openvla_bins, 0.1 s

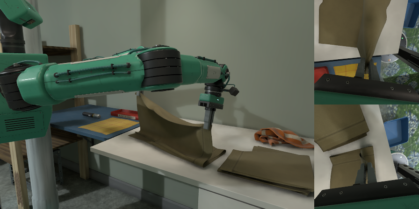R 195 84 811, -16 99 2, -68 -9 -72, 6. L -90 -57 1104, -11 99 7, -69 -3 -72, 11. Base. Camera 383, 0 -98 -19

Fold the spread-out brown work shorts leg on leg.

124 124 124 127 128 129 17 122 123 121 126 128 129 17 128 128 128
